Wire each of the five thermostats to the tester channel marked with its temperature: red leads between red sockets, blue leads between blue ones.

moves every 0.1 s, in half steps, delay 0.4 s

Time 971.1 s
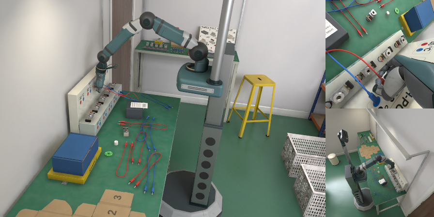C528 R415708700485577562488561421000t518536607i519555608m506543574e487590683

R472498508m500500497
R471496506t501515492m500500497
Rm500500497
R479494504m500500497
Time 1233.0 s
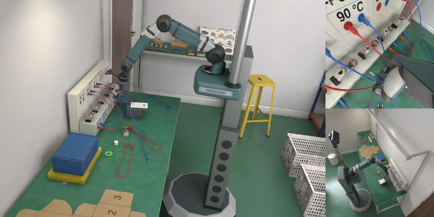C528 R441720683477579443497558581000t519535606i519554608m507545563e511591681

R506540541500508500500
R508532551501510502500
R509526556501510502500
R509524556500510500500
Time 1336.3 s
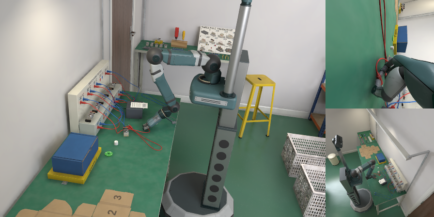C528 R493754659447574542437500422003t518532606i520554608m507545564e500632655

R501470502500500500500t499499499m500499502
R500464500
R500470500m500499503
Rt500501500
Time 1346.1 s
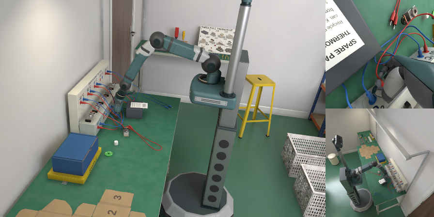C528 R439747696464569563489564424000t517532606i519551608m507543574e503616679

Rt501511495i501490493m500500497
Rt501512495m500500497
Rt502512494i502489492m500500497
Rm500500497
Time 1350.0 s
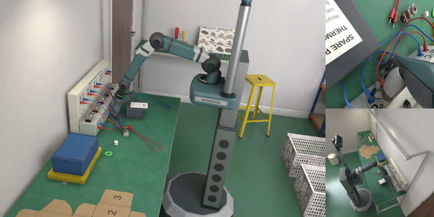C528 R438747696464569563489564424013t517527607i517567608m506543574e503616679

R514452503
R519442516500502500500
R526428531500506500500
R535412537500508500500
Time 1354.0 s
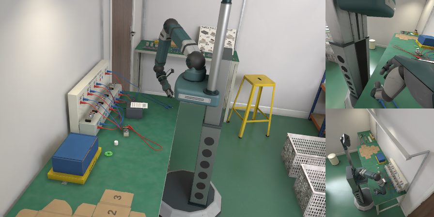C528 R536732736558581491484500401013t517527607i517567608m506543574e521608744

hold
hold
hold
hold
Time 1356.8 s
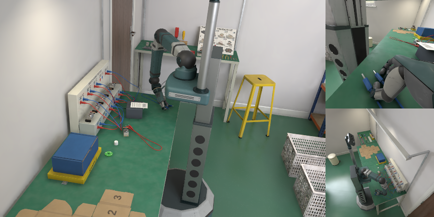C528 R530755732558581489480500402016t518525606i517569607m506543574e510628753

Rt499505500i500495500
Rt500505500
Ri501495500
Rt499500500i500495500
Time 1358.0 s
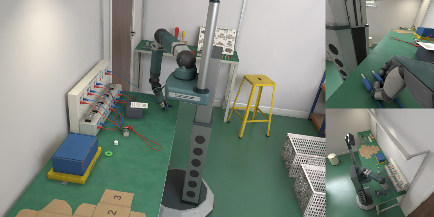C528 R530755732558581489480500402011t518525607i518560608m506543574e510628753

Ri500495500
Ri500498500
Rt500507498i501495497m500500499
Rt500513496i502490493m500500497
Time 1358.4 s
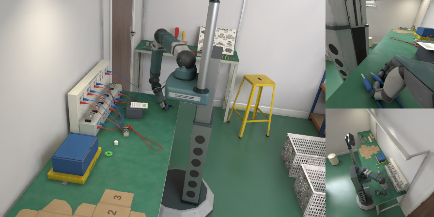C528 R530755732558581489480500402009t518525606i519554608m506543574e510628753

R502502499t500518493i503486490
R503496498t500516493i503485489m500500497
R502490499t500516492i503483488m500500497
R502482499i504482487m500500497
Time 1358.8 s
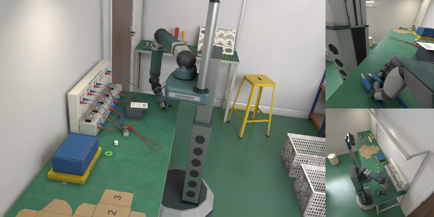C528 R530755732558581489480500402007t518526607i519551608m506543574e510628753

R500474500t500512493i503485489m500500497
R500470500t500507495i502488492m500500497
R500472500m500500497
R500482500i502488492m500500497
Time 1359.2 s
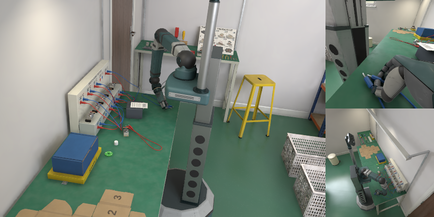C528 R531755732558581488480500402001t518532607i519553610m506543570e511627753

Rm500500497
hold
hold
Rm500501499
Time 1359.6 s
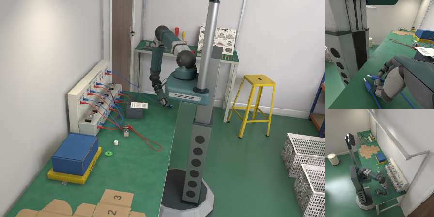C528 R531749732557581488480500402001t518532608i520553610m506544567e511622752

R500496500t500508495i502487491
R500480500502500499500t501512492i504483488
R496464500505502497500
R478456499514504489500i503483487
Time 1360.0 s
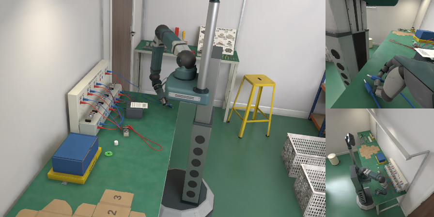C528 R531748732558581488480500402001t518532608i519553610m506544564e511621752

R457454499524508483500t501514491i504482486
R438454498536514475500t501517489i505479484
R429456499543522474500t501514491i504482486m500501499
R424456502550532474500
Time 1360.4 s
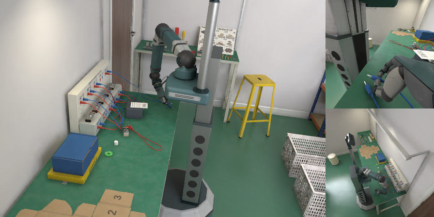C528 R530744732558581489479501402002t518532608i519553610m506544563e511617750

R424456502553542479500t501517489i505479484
R428458505553550483500t502519487i506477481
R433460506550556486500t502522485i506475479
R437460508548560489500t503524483i507474476
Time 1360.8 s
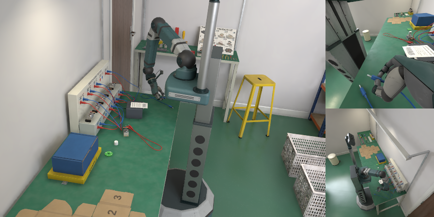C528 R519735732570572501473528408002t518532608i519553610m506545563e502606740

R440462509545562493500t503526480i508472473
R444466509543564497500
R446468508539566499500
R447470509536568501500
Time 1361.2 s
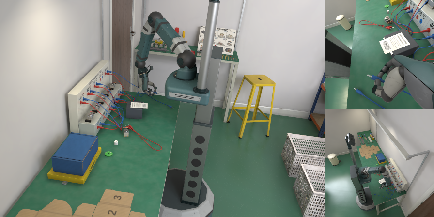C528 R504726733580560501454562437002t518533608i519553610m506545562e498596729

R445470510534570505500
R447472509530570507500
R446472508530570510500
R445474506526570512500
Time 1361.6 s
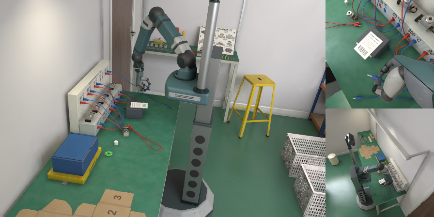C528 R492718733578560483438577484001t518533608i518554610m506545562e500588722

R445476506523572514500
R445476506520572518500
R442478505517572520500
R441480504514572522500
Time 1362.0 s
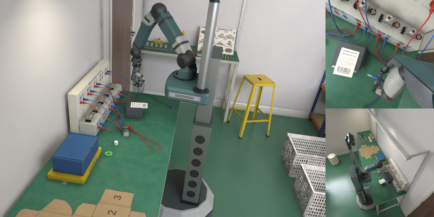C528 R480713734562569462439572532001t518534608i518554610m506545562e503581717

R438482503511572526500
R436484502508570528500
R430484501505570530500
R426486501501568532500
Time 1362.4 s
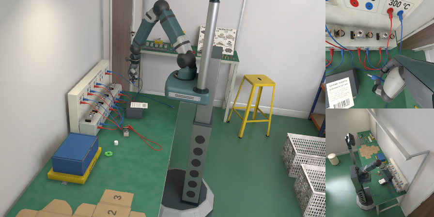C528 R467708735530581450457558569001t518534608i518554610m506545562e506576712

R423486501498564534500
R423492501495556534500
R426502501495546529500
R432514504494530520500
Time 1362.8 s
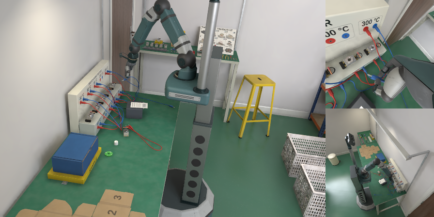C528 R452705736488586450487548587001t518534608i518554610m506545562e506574708

R440522506497514511500
R452524506
R464520506t502522483i507472474
R479512504500498500500t501519486i506475478
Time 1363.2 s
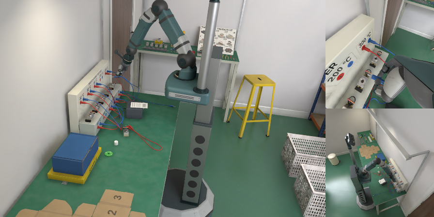C528 R435703736452578460511550586001t518534608i518554610m506545562e502576706

Rt500515489i505477482m500500498
Rt500511492i505481486m500500499
Ri504481486
Rm500500501
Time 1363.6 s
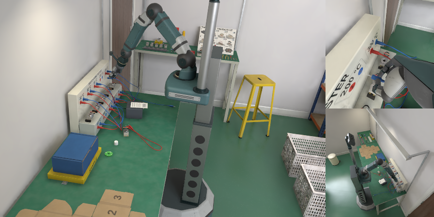C528 R425708738446575462513552584001t518534608i518554610m506545562e495582707

hold
R496498500500502504500
R488496503505504511500
R482496504504504514500
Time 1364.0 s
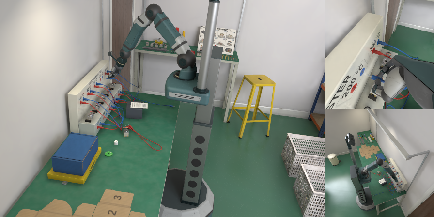C528 R424708738446575462513552584002t518533608i518554610m506545561e494582708

R479498504
R479500504
R479500504501498502500
R485500502
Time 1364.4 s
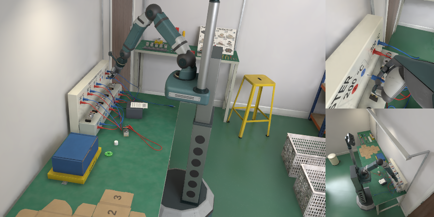C528 R422708738443573463512552585002t518533608i519554610m506545562e494582708

R489498502t500513492i504481485m500500501
Rt501516490i505478483
Rt501518488i505476480
Rt502521485i506474477
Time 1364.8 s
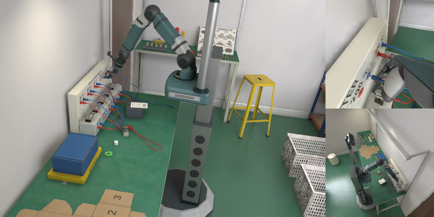C528 R418708739440572464511551585002t518533608i519554610m506545562e493584708

Rt501511494i503485490
Rt499500500i500499500
Rt500498500i500502500
Rt500495500i499504500
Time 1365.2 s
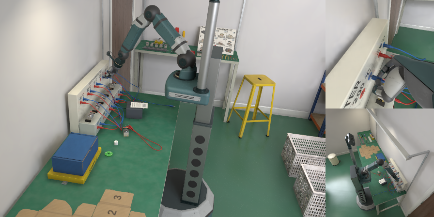C528 R417708739440571465510551585002t518533608i519554610m506545563e493584708

Rt500492499i499511498m500499503
Ri499511497m500499506
Rt500500499i499506498
Rt500504499i500500499m500500506
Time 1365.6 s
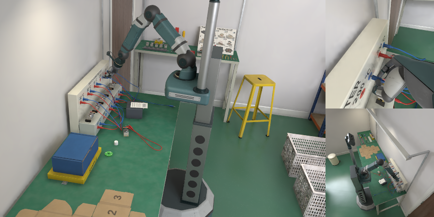C528 R417708739440571465510551585003t517532608i518555611m506546563e492584708

R510502496497498492500m500500505
R521504489495492480500t500503500m500499505
R525504487494490478500
hold
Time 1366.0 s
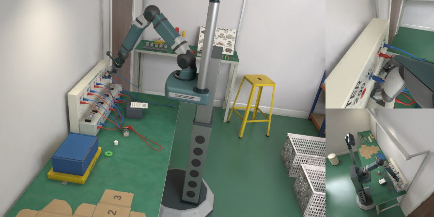C528 R417707739440571464510551585015t517525607i517566608m506544568e492584708

Rm500500501
R500500500
hold
hold
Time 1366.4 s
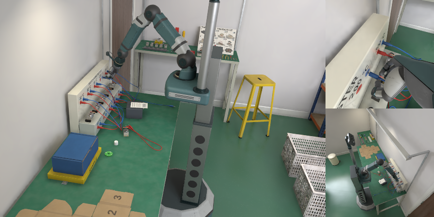C528 R421708737449576460512552584009t517530607i518564608m506543573e493584708

Rt501504500i501495500
R499502503
Rt500504500i500495500
Ri500495500
Rt500502500i501495500
Ri501495500
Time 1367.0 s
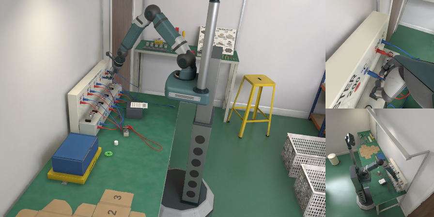C528 R421708737450576459512553584008t517531607i518563608m506543574e493584708

Rt500502500i501495500
R497500499t500503500i500499500
R489500502500498500500t500502498i500496498
R480500503t501509494i501490493m500500498
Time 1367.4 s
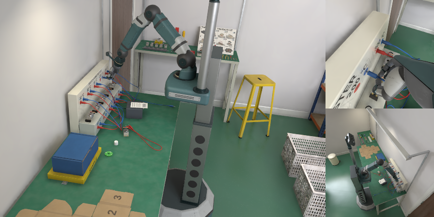C528 R421709737450576459512553584000t517535607i519557608m506543574e493584708

R470498505500498500500t502515490i503484489m500500497
R463496504t502517489i502483488
R467496504501498502500i499485491m500500497
Rt502516491m500500497
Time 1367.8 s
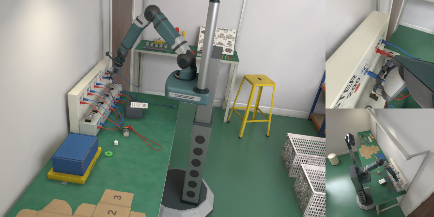C528 R421709737450576459512553584000t517536607i519554609m506543574e493584708

Rm500500497
Rm500500497
R478498502
R483498503m500500497
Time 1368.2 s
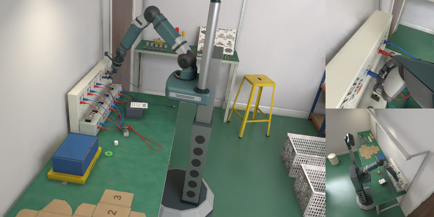C528 R419709738451577458512553584000t517538605i520552606m506543571e491586708

R490498504
R495500503500500500500i503485491m500500497
R495500503
hold
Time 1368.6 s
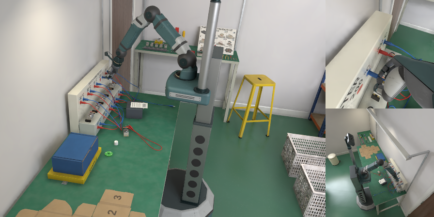C528 R419709738450576459511553584000t517538605i520552606m506544567e492585708

Rm500501499
hold
Rm500501499
Rt502510495i502492495m500500502
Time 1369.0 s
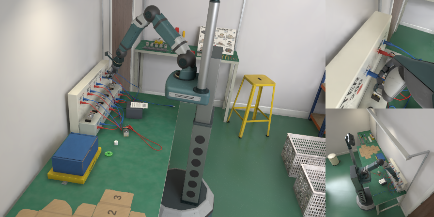C528 R419709738450576459512553584000t517538605i519552606m506544564e492585708

Rt501499499i499504499m500499507
R496500500t500491501i498513501m500499506
Rt501489502i498515501m500500508
Rt501489503i498514502
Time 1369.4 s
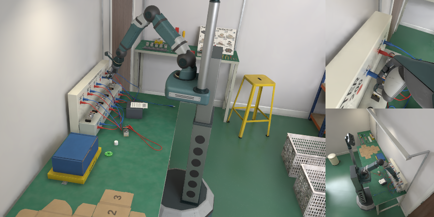C528 R419709738450576459512553584000t517538605i519552606m506545563e492585708

Rt500496501i499505501m500500505
hold
Rt500501499
R504500500500500500500i500499500
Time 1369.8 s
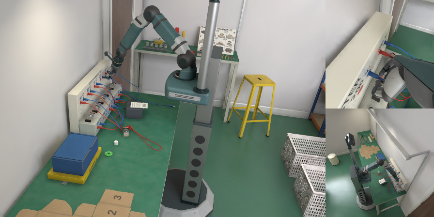C528 R419709738450576459511553584010t517529606i518565607m507544571e492585708

R506500499
R506500499
hold
hold
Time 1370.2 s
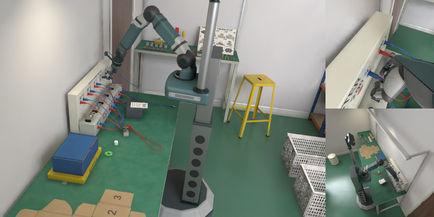C528 R419709738450576459511553584014t517527607i517567608m507543575e492585708

hold
R512488504500502500500t500501499i500498499m500500499
R526476508500504500500t500505498i501495498m500500497
R537460507500504500500t500502499i500498499m500500499
R543450501t500505498i501495498m500500498
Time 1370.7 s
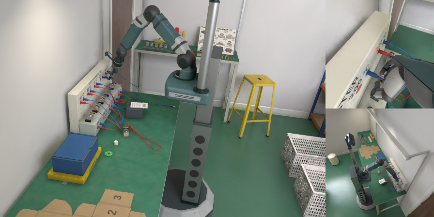C528 R420709738450576459512553584013t517527606i517567608m507543575e492585708

R553444498502488492500t500498501i500502501m500500502
R564448498505472481500
R575480500505452471500t500497502
R582516503504438465500
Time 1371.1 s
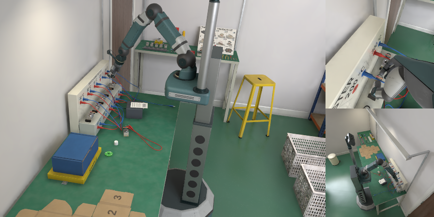C528 R424705739449576460513553584009t517530605i518564607m507543573e496580707

R579536503500430465500
R573538504496426467500
R569534505494424471500
R565534502489424474500
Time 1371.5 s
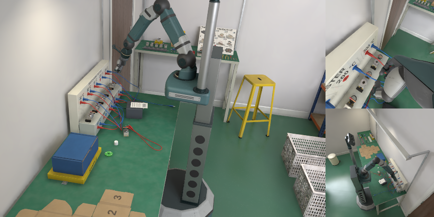C528 R437696738466582455504549587011t517528606i518565607m507543574e506572705

R562532502485426476500
R561534500482426478500
R559532501480424482500
R558532499476424484500
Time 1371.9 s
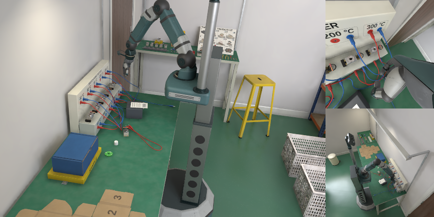C528 R455703738511585448472553580011t517528607i518566607m507543574e505575710

R557530497474424488500
R559530496470426490500
R559530496468428494500
R561530495465428496500
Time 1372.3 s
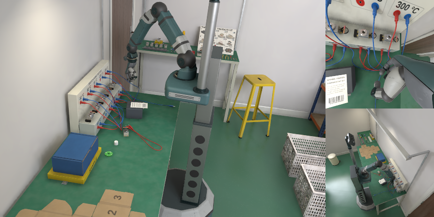C528 R469709739550574455446567550011t517528607i518566607m507543574e502581716

R563530496461430498500
R565530495459432502500
R568530496455434504500
R571530496451436509500
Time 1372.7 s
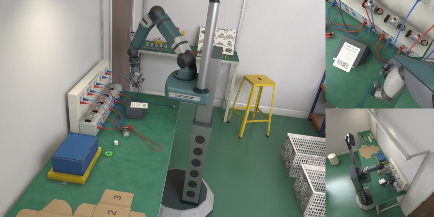C528 R482715739574562474436577504011t517528607i518566607m507543574e499587722

R575532500449440513500
R581532502445446518500
R591536503444452523500
R595538502441458530500
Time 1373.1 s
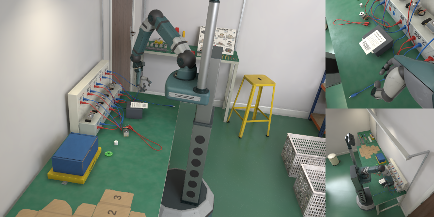C528 R496721739581559494446570453011t517528607i518566607m507543574e498594728

R594544503446468534500
R582552503453480534500
R552560501470490523500
R519560500487496510500
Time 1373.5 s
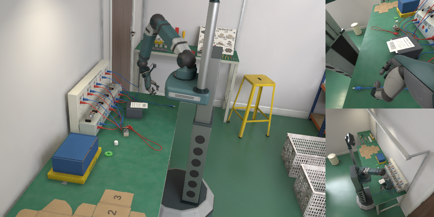C528 R513728740573568501466538414011t517528607i518566607m507543574e503603738

R499538498
R496516498
hold
hold
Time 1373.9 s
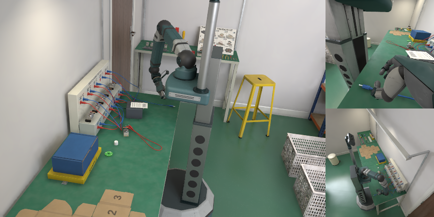C528 R529739740558581487476501403011t517528607i518566607m507543574e514615751

R515514498500506500500
R531528497500512500500
R542538495500516500500
R538538497500516500500
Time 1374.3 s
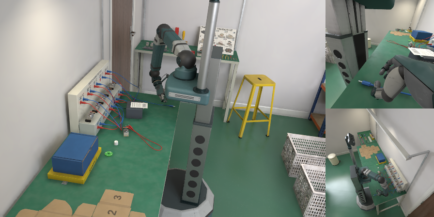C528 R529744740557581486477500403011t517528607i518566607m507543574e513619752

R526536496500510500500
R511532498
R503520498
hold
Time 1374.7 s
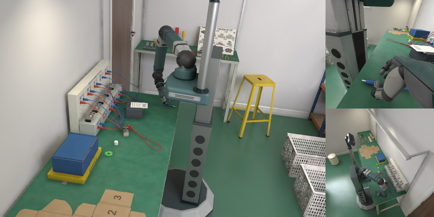C528 R533748739556581483472500404011t517528607i518566607m507543574e518623755

hold
R500502500500500500500
Rt499505500i500495500
hold
